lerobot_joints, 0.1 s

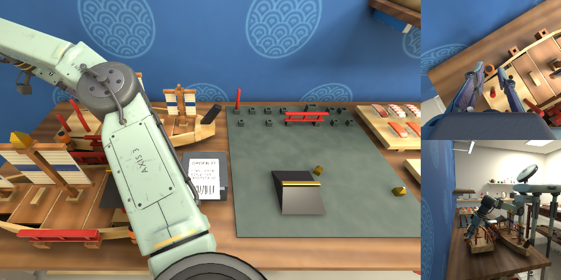R joints -22 109 -98 46 -100 100 -85, 798 420 134, 42 -24 -88, -52 -85 -2, 28. Torso joints 620. Base. Head 0 46. Camera 236 0 491, 70 0 -72, 0 -100 0
{"j1.pos": -22.2, "j2.pos": 108.9, "j3.pos": -98.1, "j4.pos": 45.6, "j5.pos": -99.9, "j6.pos": 100.1, "j7.pos": -84.8, "grip.pos": 23, "t1.pos": 620.5, "forward.pos": 0.0, "left.pos": 0.0, "turn_left.pos": 0.0, "pan.pos": 0.1, "tilt.pos": 45.9}

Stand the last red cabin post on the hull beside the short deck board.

{"j1.pos": -17.4, "j2.pos": 111.0, "j3.pos": -95.0, "j4.pos": 48.8, "j5.pos": -97.0, "j6.pos": 101.8, "j7.pos": -81.1, "grip.pos": 23, "t1.pos": 620.4, "forward.pos": 0.0, "left.pos": 0.0, "turn_left.pos": 0.0, "pan.pos": 0.2, "tilt.pos": 45.9}
